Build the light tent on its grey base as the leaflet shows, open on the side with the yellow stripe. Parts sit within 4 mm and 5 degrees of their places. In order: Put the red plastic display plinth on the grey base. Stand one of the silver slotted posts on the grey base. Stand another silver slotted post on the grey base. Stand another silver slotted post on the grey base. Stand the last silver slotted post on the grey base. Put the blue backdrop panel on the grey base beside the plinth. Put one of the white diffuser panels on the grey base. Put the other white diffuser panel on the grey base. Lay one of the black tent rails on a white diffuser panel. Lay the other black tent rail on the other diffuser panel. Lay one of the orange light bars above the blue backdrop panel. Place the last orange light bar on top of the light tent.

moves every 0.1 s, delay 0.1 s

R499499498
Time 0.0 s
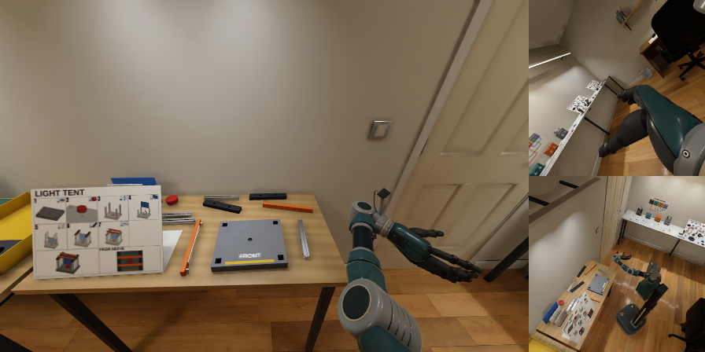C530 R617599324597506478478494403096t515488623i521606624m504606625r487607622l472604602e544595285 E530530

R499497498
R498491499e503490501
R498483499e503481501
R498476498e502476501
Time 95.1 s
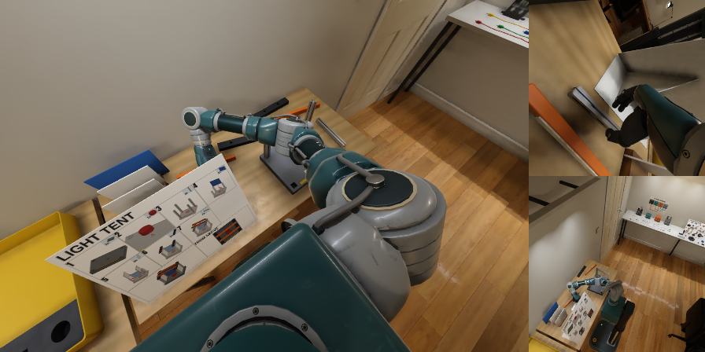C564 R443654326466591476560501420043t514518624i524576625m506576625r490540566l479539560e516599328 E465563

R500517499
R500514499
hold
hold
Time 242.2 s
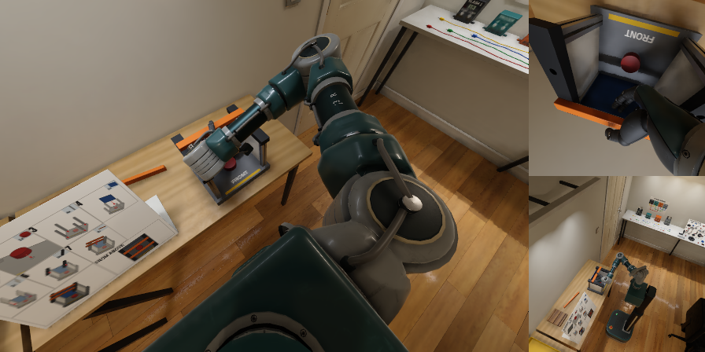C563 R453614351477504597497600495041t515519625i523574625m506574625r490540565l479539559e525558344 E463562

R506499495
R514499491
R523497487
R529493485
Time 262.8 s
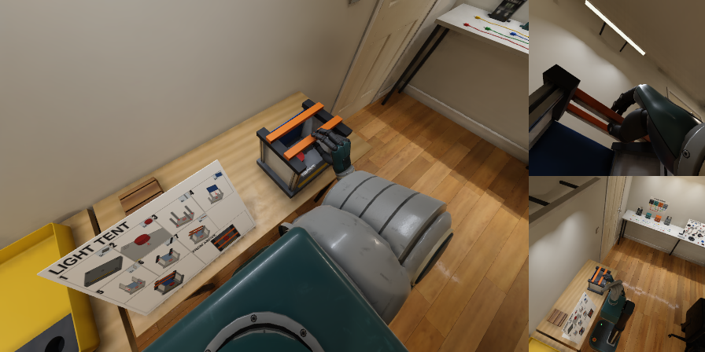C563 R537613342437501577499400501019t515528624i524562626m507562626r490542556l478541551e550627230 E463562

Rt500493500r500497505
Rr500499505
Rr500500504l500500502
Rr500501503l500500502
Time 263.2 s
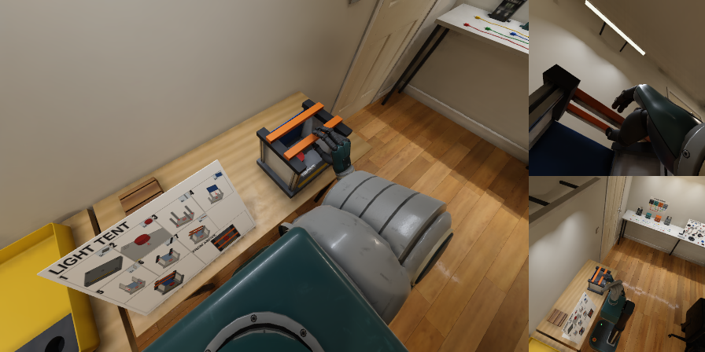C563 R537613342437501577499400501039t515519624i524573626m507573626r490540561l479539556e550627230 E463562

Rr500500502
Rr500500502l500500502
hold
hold
R506499491e505496493
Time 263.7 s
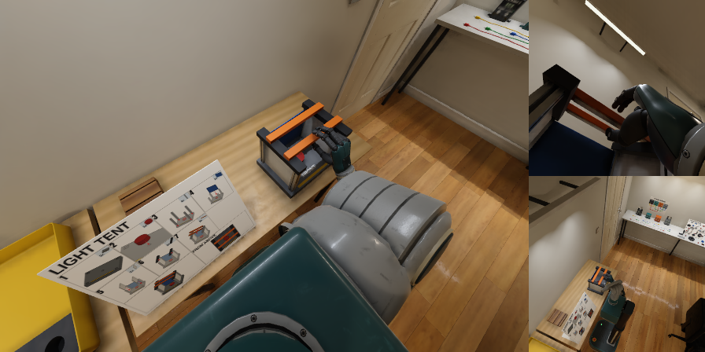C563 R537613342437501577499400501040t515519624i524574626m507574626r490540566l478539559e550627230 E463562

R513499482e514489485
R521499473e518483478
R526499468500500501500e515482476
R529499465e505485477
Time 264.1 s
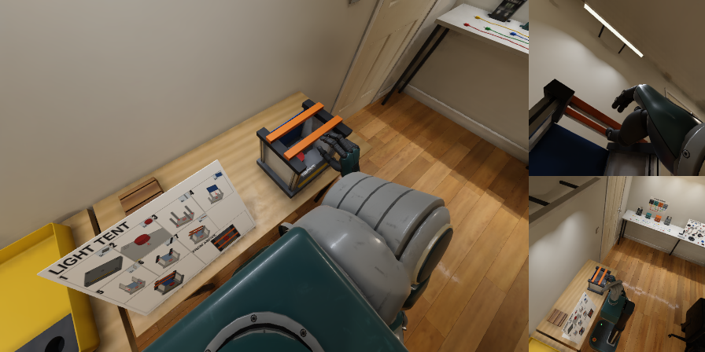C563 R543612334437501578499400501040t515519624i524574626m507574626r490540566l478539559e554623224 E463562

R528499465500500500500e497490480
R522499471e494494486
R515500480e495497492
R507500490e498499498
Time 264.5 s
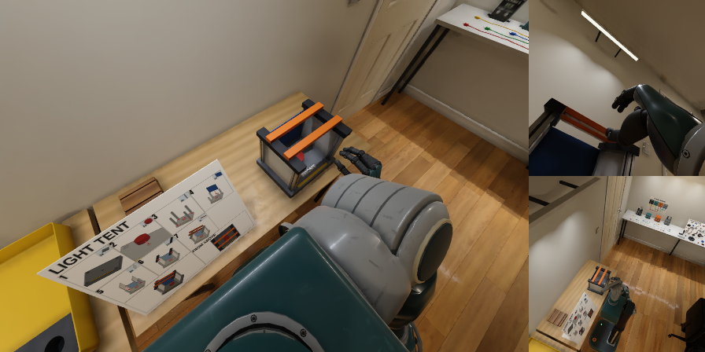C563 R554612322437501578500400501040t515519624i524574626m507574626r490540566l478539559e554618216 E463562

hold
hold
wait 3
R499500501
hold
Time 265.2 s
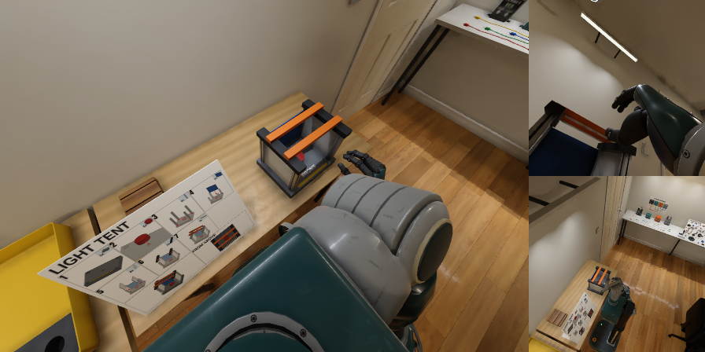C563 R556612319437501578500400501040t515519624i524574626m507574626r490540566l478539559e553617215 E463562

hold
hold
hold
hold
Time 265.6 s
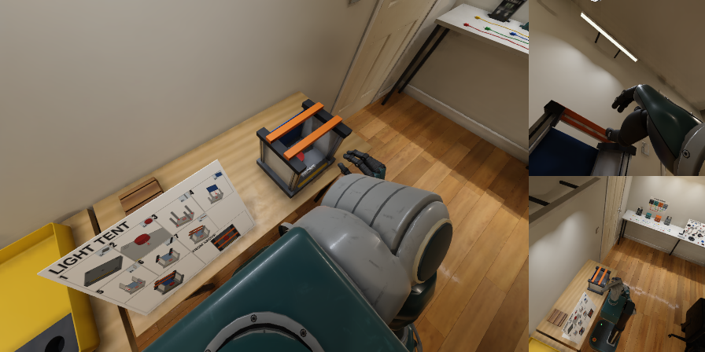C563 R556612319437501578500400501040t515519624i524574626m507574626r490540566l478539559e553617215 E463562

hold
hold
hold
hold
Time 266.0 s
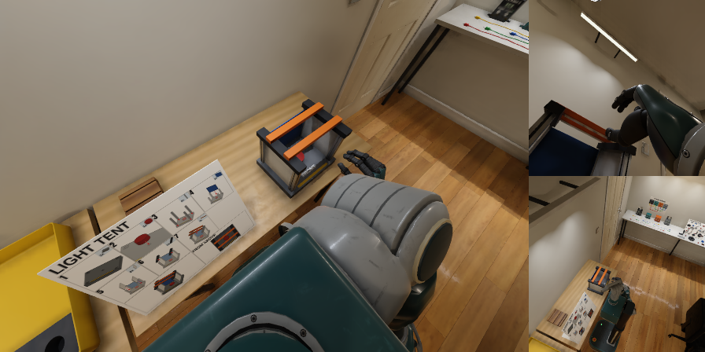C563 R556612319437501578500400501040t515519624i524574626m507574626r490540566l478539559e553617215 E463562

done
